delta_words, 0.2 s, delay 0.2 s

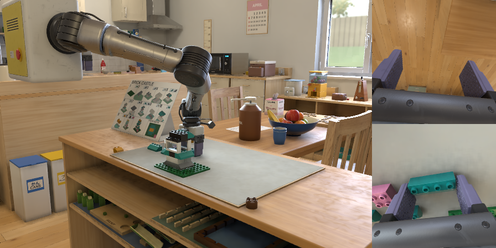R 19 387 1374, 0 100 0, 69 0 -72, 68. L -548 80 1932, 0 100 0, 62 0 -78, 94. Base. Camera 413, 0 20 98, 100 1 0

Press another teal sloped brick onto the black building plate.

R up 5 away 1 tipaway 0 close 17 L right 0 B500500500
